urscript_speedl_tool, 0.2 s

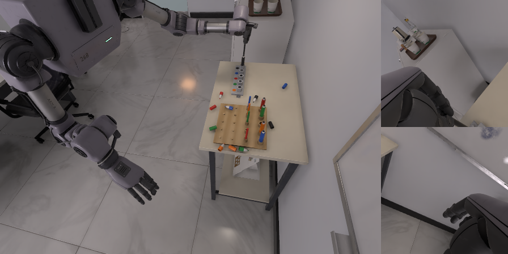R -236 641 296, 0 100 0, 88 0 -47, 96, tips 15 -12 123, 26 105 124, 5 106 125, -16 106 122, -40 102 103. L 266 649 1167, -1 100 3, -48 2 -88, 0, tips 15 -39 124, 21 -51 124, 5 -55 125, -12 -43 55, -28 -40 50. Base. Camera 849, -8 77 63, 100 10 0

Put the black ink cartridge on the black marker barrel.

speedl(in_tool([0.000, 0.000, 0.000, 0.00, 0.00, 0.00]), a=5) # right
rq_move(0) # right
set_thumb([0.000, 0.000, 0.000]) # right
set_index([0.000, 0.000, 0.000]) # right
set_middle([0.000, 0.000, 0.000]) # right
set_ring([0.000, 0.000, 0.000]) # right
set_little([0.000, 0.000, 0.000]) # right
speedl(in_tool([0.000, 0.000, 0.020, 0.00, 0.00, 0.00]), a=5) # left
rq_move(255) # left
set_thumb([0.000, 0.000, 0.000]) # left
set_index([0.000, 0.000, 0.000]) # left
set_middle([0.000, 0.000, 0.000]) # left
set_ring([0.000, 0.000, 0.000]) # left
set_little([0.000, 0.000, 0.000]) # left
set_base([0.000, 0.000, 0.00])
